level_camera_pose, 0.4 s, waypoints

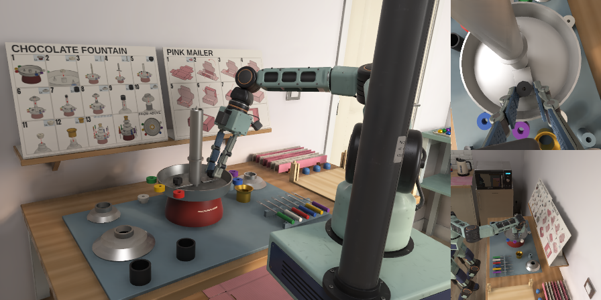R -13 375 1036, -32 92 -23, -58 0 82, 29. Base. Camera 1358, 1 29 96, 100 -5 0
R497594509468592477442500582029 B500500500

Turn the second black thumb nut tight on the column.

R496594507468592478442500582029
